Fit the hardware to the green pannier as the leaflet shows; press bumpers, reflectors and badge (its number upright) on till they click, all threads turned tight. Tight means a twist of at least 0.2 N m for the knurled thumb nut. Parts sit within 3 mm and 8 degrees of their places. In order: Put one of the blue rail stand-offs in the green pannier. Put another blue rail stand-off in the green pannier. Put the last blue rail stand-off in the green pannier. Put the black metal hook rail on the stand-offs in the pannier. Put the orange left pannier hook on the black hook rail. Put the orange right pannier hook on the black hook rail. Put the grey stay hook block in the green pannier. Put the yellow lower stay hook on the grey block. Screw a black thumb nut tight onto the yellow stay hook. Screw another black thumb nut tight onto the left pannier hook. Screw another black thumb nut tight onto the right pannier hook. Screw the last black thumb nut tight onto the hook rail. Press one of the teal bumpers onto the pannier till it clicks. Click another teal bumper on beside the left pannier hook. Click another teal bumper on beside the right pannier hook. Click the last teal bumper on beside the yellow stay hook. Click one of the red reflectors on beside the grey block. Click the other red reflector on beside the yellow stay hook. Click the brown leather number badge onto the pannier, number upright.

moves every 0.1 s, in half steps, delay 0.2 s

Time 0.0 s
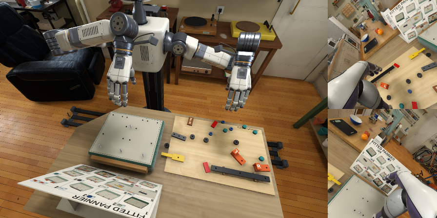C551 R466604354500600500479500402096t515488623i521606624m504606625r487607622l472604602e394579402 L568621363500600500521500598096t515512623i521394624m504394625r487393622l472396602e601632436

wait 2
Li501500500r500511501l500502501
Li502500500m501500500r500542494l502524507
Li502500500m502500500r502563467l506554496
Lr503549448l507560468
Ll505536455
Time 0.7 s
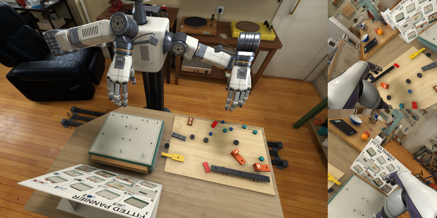C551 R466604354500600500479500402096t515488623i521606624m504606625r487607622l472604602e394579402 L568621363500600500521500598096t515512623i523395624m505394625r488440612l474426609e601632436

Ll501510466
Ll500499485
Lr500500498
R500496500 L500496500r500499496l500499497
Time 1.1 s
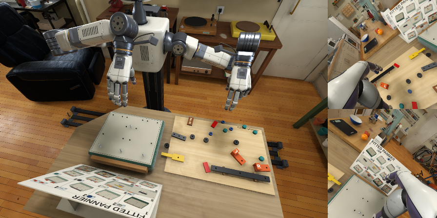C551 R466603354500600500479500402096t515488623i521606624m504606625r487607622l472604602e394579402 L568621363500600500521500598096t515512623i523394624m506394625r490461570l478462562e601632436

R500482500e500482500 L500482500e500482500
R500466500e500464500 L500466500r500500498e500466500
R500450500e500452500 L500450500r500500499e500450500
R499442502e502448501 L499442502e502444499
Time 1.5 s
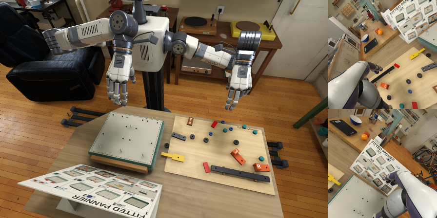C551 R466600354500600500479500402096t515488623i521606624m504606625r487607622l472604602e394576402 L568618363500600500521500598096t515512623i523394624m506394625r490460567l478461559e601629436

R500442500e502448501 L500442500e502444499
R500448500e502450501 L500448500e501450498
R500456500e500454500 L500456500e500456500
R500458500e500456500 L500458500e500458500
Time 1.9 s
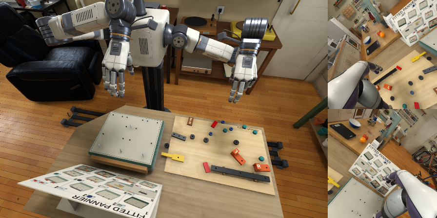C551 R466589354500600500479500402096t515488623i521606624m504606625r487607622l472604602e394565402 L568607363500600500521500598096t515512623i523394624m506394625r490460566l478461559e601618436

R500458500e500456500 L500458500e500458500
R500464500e498460499 L500464500e498464501
R500478500e497472497 L500478500e497478503
hold
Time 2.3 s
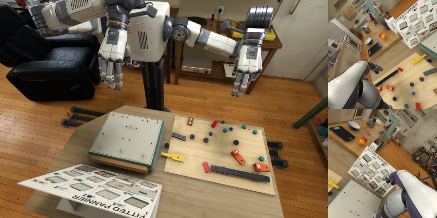C551 R466582354500600500479500402096t515488623i521606624m504606625r487607622l472604602e394559402 L568599363500600500521500598096t515512623i523394624m506394625r490460566l478461559e601611436

hold
hold
hold
hold
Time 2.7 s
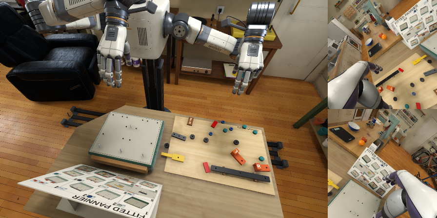C551 R466580354500600500479500402096t515488623i521606624m504606625r487607622l472604602e394555402 L568598363500600500521500598096t515512623i523394624m506394625r490460566l478461559e601609436

R476500514e471482515 L498524499500496500500t500492501i500511501m500508500
R447500528e440464534 L497554497500492500500t500488501i500515501m500512500
R416498544e409462549 L495584495500490500500t500486501i501513500m500512500
R399498554 L493596494500488500500t500488500i501511500m500512500
